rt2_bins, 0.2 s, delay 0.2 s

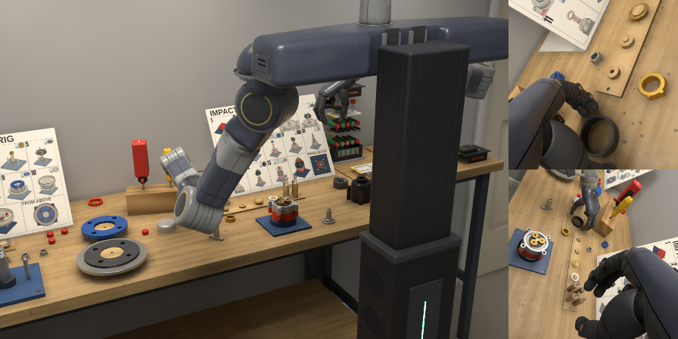R 494 -204 275, -1 0 -100, 31 95 -1, 32, tips 15 24 125, 24 70 125, 6 71 125, -10 40 66, -22 39 60. L 570 203 18, 0 0 -100, -77 64 0, 67, tips 15 -6 124, 24 -88 125, 6 -88 125, -10 -40 66, -21 -39 59. Base. Camera -897 683 743, 85 -38 -36, -42 -91 -2

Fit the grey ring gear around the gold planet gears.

0 128 128 128 128 128 128 171 128 128 128 128 128 128 128 128 128 128 128 128 128 128 128 128 128 128 128 128 128 109 128 127 128 128 130 128 128 130 128 128 128 128 128 128 128 128 128 128
